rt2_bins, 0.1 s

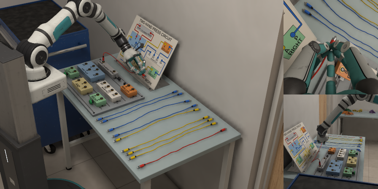R 687 -79 124, 2 -75 -66, -85 34 -41, 8, tips 0 -12 148, 11 -4 147, 7 10 147, -7 10 148, -11 -4 147. Base. Camera -770 -1561 1346, 58 59 -55, 71 -70 0

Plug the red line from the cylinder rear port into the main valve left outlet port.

0 124 143 138 126 106 132 255 128 128 128 128 128 128 128 128 128 128 128 128 128 128 128 128 128 128
